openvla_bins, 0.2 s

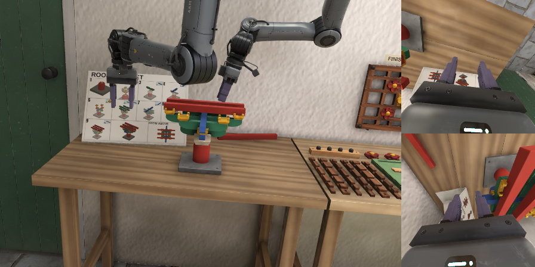R 82 -141 1339, -34 90 29, 5 32 -95, 35. L -264 -99 1173, -7 95 32, -100 -5 -7, 49. Base. Camera 508, 7 -95 -32

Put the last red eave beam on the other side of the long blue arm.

147 138 161 128 124 118 95 128 128 128 128 128 128 132 128 128 128
